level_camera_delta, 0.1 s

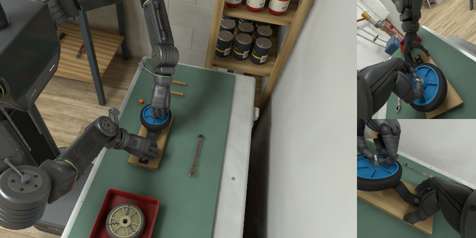R -72 838 522, 9 93 36, 97 -1 -22, 65, tips 13 1 105, 18 78 105, 4 78 105, -10 78 103, -23 80 90. L -34 789 625, 1 100 1, 13 -1 99, 3, tips 15 -27 90, 16 -49 91, 5 -37 61, -8 -34 55, -18 -33 49. Base. Camera 886, 4 79 61, 100 -5 0

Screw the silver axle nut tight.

R499507500501500503501t500500500i500500500m499500500r496499501l500500500 L500501499499540501497t500487493i502514492m500500497r500500498l501500498 B500500500
